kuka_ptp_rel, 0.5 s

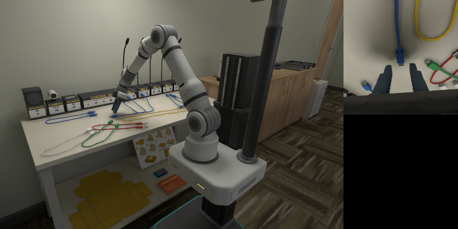R joints 85 34 98 34 45 -97, 196 -574 847, 41 -10 -91, 22 98 -1, 32. Torso joints 385. Base. Camera 662 507 1301, -60 -70 -38, -77 63 3

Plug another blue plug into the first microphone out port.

PTP_REL {A1 -0.07, A2 1.84, A3 0.71, A4 1.50, A5 -2.12, A6 -2.03}
